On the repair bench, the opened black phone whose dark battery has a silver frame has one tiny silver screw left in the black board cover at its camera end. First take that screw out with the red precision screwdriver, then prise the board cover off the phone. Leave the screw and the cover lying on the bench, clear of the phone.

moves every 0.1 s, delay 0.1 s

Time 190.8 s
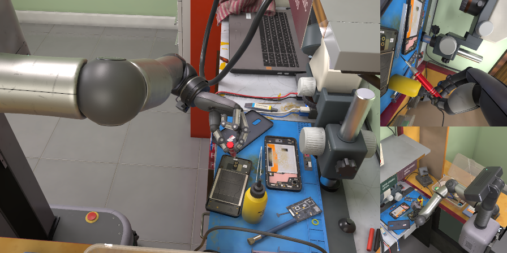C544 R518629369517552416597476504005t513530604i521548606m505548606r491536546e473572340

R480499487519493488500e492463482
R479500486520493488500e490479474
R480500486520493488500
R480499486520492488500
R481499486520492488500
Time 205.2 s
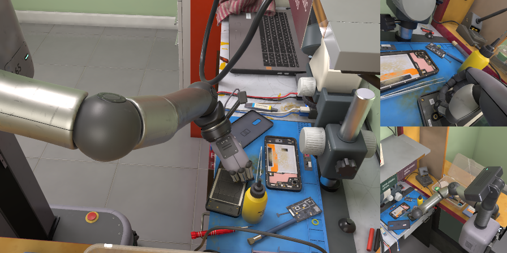C544 R530660376533594512534500406000t515534590i516545591m505536560r491534553e472585337

Rm500500497r500500498
Rt503516489r500500498
R500500501500498500500m500500497r500500498
R500500501500494500500r500500498
R500500500500490500500
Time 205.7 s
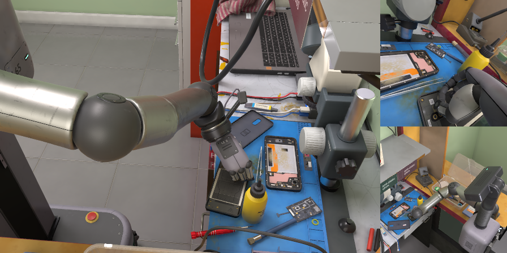C544 R530660376533594512536500407000t515534590i516545592m506537556r491534551e472584337

R500500500500487500500m500500498r500501498
R500500500500485500500
R500500500500483500500t502514490i503486490m500500498r500501498
R500500500500482500500t503516489i504484489m500501498r500501498
R500500501500482500500
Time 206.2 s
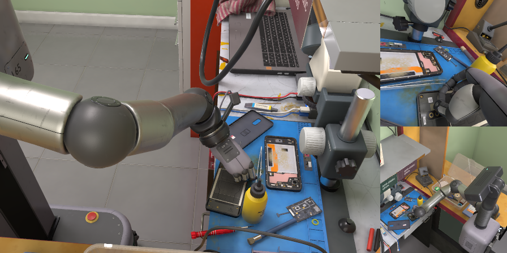C544 R530660376529594519555500416000t515534590i516544592m506537553r491535548e470582332

R500500500500482500500t502512492i503488492r500501499
R500499501500483500500t502513492i503487491
R500499501500484500500t502514490i503486489
R500498501500486500500t502514491i503487490e495498487
R500497501500489500500t501509494i502491494
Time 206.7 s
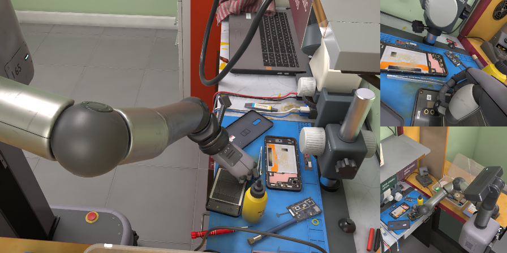C544 R530659376524594525573500431000t515534590i516544592m506538553r491536547e469580327

R500496501500493500500t501507496i501492495
R500494500
R500494501i500492495
R500495501t501508496i498493496
R500496501t502510494i498492494
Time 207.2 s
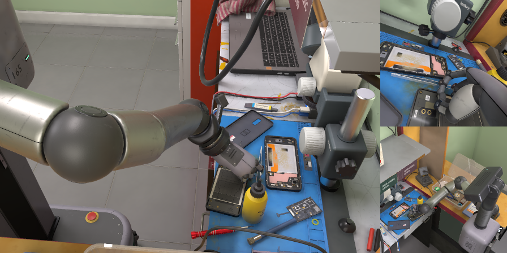C544 R530658377522594527577500436000t514535590i518542591m506538553r491536547e468579325

Rt503512493i501489492
R499498500t504513492i503487491
Rt504515490i503486489
Rt504514491i503486490m500501499r500500499
Rt503509494i502491493m500501498r500501498
Rt502504497i501496497
R499499501500501501500t502501499i501498499m500500498
